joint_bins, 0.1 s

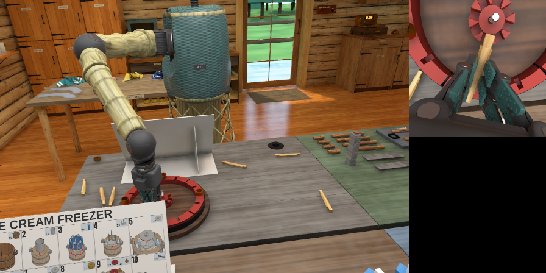R joints 99 27 49 69 -64 -62 53, 906 -240 86, -5 1 -100, 37 93 -1, 15. Torso joints 746. Base. Camera 1705 -114 696, -90 7 -43, 10 99 -5

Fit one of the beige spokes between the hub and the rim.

128 128 128 127 128 128 128 23 128 128 128 128
